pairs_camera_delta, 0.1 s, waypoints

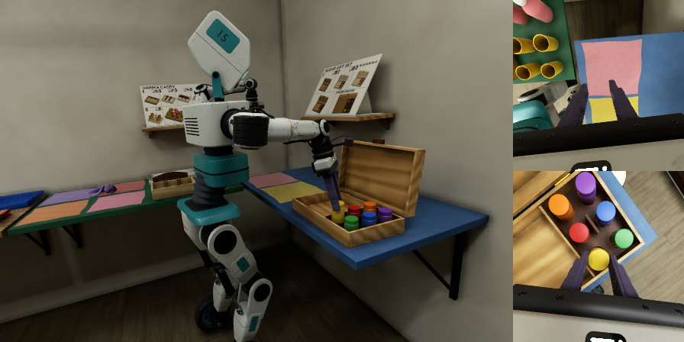R 271 112 884, 29 95 12, -42 24 -87, 41. L -12 -241 1553, 8 97 23, 90 -17 41, 43. Base. Camera 1234, -8 -97 -23

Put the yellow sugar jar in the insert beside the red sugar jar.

R: position x=+0 y=+4 z=+1 rotation rx=+0.1 ry=+0.0 rz=-0.1 grip=-10 | L: position x=+1 y=-1 z=+0 rotation rx=+0.0 ry=+0.1 rz=-0.2 | base forward=+0 left=+0 turn_left=+0.0
